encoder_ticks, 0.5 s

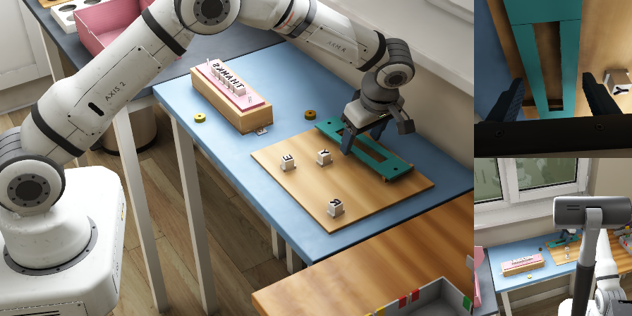R joints -12 49 78 23 61 -119, 652 207 35, -17 31 -94, -88 -48 0, 68. Torso joints 434. Camera 398 -949 877, 0 81 -59, 99 -7 -9
1907,2605,2938,2306,2739,698,68,434

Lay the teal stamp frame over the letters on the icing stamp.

1907,2606,2937,2306,2739,698,50,434
